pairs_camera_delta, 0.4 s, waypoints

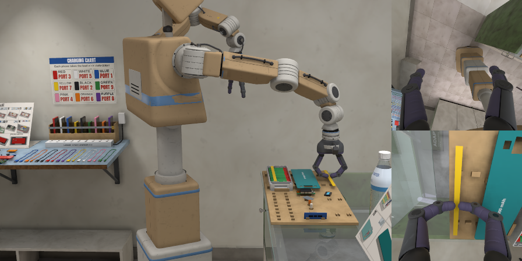R 482 173 1755, 3 98 21, -100 1 9, 4, tips 0 -11 130, 0 10 131. L 184 -171 2203, 3 98 22, 35 19 -92, 126, tips 0 75 146, 0 -74 147. Base. Camera 580, -3 -98 -22

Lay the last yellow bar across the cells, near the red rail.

R: position x=-18 y=-29 z=-4 rotation rx=+0.0 ry=+0.1 rz=-0.1 grip=-4 thumb thumb_x=+0 thumb_y=+4 thumb_z=-2 index index_x=+0 index_y=-6 index_z=-3 | L: position x=+0 y=+0 z=+0 rotation rx=-0.1 ry=+0.0 rz=+0.0 | base forward=+0 left=+0 turn_left=+0.0
